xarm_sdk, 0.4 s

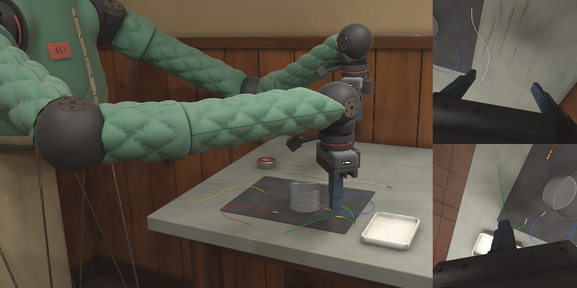R 874 -86 61, 0 0 -100, -54 84 0, 0. L 843 263 146, 0 0 -100, 0 100 0, 110. Camera 1086 -1061 487, -42 86 -28, 90 42 -6
right.set_servo_cartesian([874.2, -85.7, 60.5, 180.0, -0.1, -147.1])
right.set_gripper_position(0)
left.set_servo_cartesian([842.9, 263.1, 146.0, 179.9, -0.1, 180.0])
left.set_gripper_position(850)

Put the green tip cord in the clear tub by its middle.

right.set_servo_cartesian([875.4, -41.6, 134.1, 180.1, -0.2, -147.1])
left.set_servo_cartesian([843.1, 263.4, 145.4, 179.9, 0.0, 180.0])
